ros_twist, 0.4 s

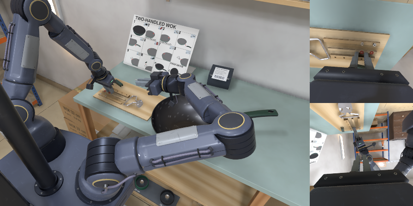R 449 -53 195, 1 95 -31, -100 1 0, 8. L 491 170 31, 31 -1 -95, 2 100 0, 17. Base. Camera -159 -480 746, 64 37 -67, 50 -86 0

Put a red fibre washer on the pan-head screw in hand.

right_twist: {linear: {x: 0.000, y: 0.000, z: 0.000}, angular: {x: 0.00, y: 0.00, z: 0.00}}
right_gripper: {position: 0.007}
left_twist: {linear: {x: 0.000, y: 0.000, z: 0.000}, angular: {x: 0.00, y: 0.00, z: 0.00}}
left_gripper: {position: 0.013}
cmd_vel: {linear: {x: 0.000, y: 0.000}, angular: {z: 0.000}}
